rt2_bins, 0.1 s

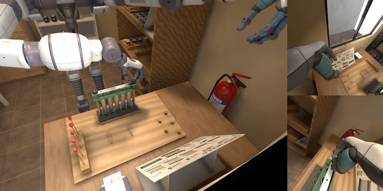R 511 227 246, 1 -1 -100, -5 100 -1, 20, tips 21 37 152, 34 77 154, 9 78 153. L 809 541 597, -26 -47 -85, -96 21 18, 42, tips 22 -27 153, 30 -89 155, 6 -89 154. Base. Camera 1145 -17 807, -63 32 -71, 41 91 4

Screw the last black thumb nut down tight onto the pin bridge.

0 128 128 128 128 128 103 245 128 129 128 128 127 128 128 128 128 128 128 128 128 128 128 164 128 128 128 128 128 128 128 128 128 128 128 128
